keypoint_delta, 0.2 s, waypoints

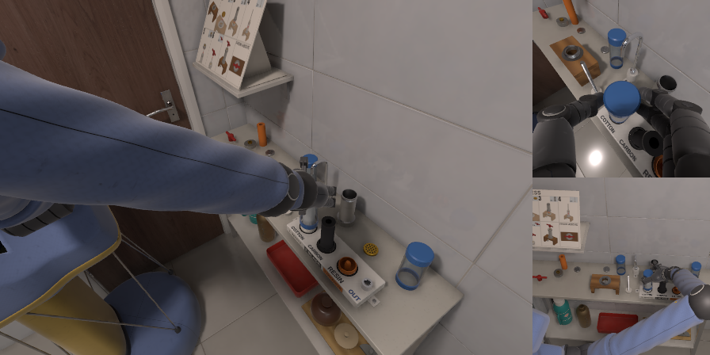R 70 541 541, 17 72 67, 97 -2 -23, 50, tips 0 -37 176, 15 36 178, -15 36 178. Base. Camera 716, -6 65 76, 100 9 0

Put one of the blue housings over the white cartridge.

R500503500515499497486500504t500515496i500489498m500489498 B500500500
